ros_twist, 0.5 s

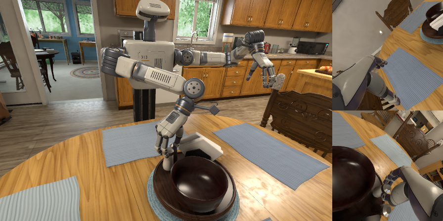R 670 -65 141, -1 0 -100, 37 -93 0, 23, tips 15 28 124, 24 66 125, 7 67 125, -10 43 56, -22 42 51. L 463 454 304, 0 0 -100, -100 0 0, 96, tips 15 12 123, 21 -106 124, 4 -106 125, -13 -107 122, -28 -104 102. Base. Camera 1091 -235 512, -85 30 -43, 31 95 5

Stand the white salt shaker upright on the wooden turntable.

right_twist: {linear: {x: 0.002, y: 0.007, z: -0.016}, angular: {x: 0.00, y: 0.00, z: 0.00}}
right_gripper: {position: 0.009}
right_thumb: {thumb_x: 0.000, thumb_y: 0.000, thumb_z: 0.000}
right_index: {index_x: 0.000, index_y: 0.000, index_z: 0.000}
right_middle: {middle_x: 0.000, middle_y: 0.000, middle_z: 0.000}
right_ring: {ring_x: 0.000, ring_y: 0.000, ring_z: 0.000}
right_little: {little_x: 0.000, little_y: 0.000, little_z: 0.000}
left_twist: {linear: {x: 0.000, y: 0.000, z: 0.000}, angular: {x: 0.00, y: 0.00, z: 0.00}}
left_gripper: {position: 0.096}
left_thumb: {thumb_x: 0.000, thumb_y: 0.000, thumb_z: 0.000}
left_index: {index_x: 0.000, index_y: 0.000, index_z: 0.000}
left_middle: {middle_x: 0.000, middle_y: 0.000, middle_z: 0.000}
left_ring: {ring_x: 0.000, ring_y: 0.000, ring_z: 0.000}
left_little: {little_x: 0.000, little_y: 0.000, little_z: 0.000}
cmd_vel: {linear: {x: 0.000, y: 0.000}, angular: {z: 0.000}}
